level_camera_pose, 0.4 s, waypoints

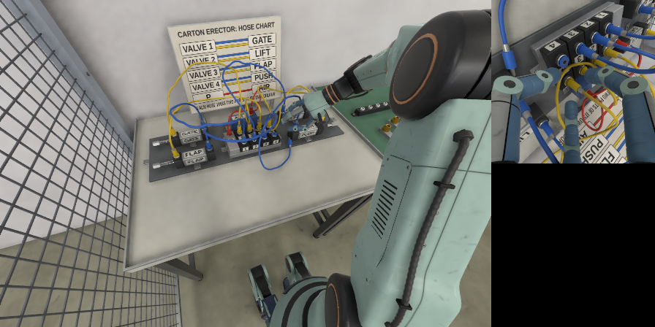R 150 427 509, -68 73 9, -64 -64 43, 41, tips 0 -25 147, 21 12 147, -33 16 147. Base. Head -17 53. Camera 553, 0 80 60, 100 0 0
R538607377432573509436436543041t500500500i500500500m500500500 B500500500 E500500

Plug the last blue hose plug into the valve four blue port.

R551592374435576509433438541037i501500500m507499500
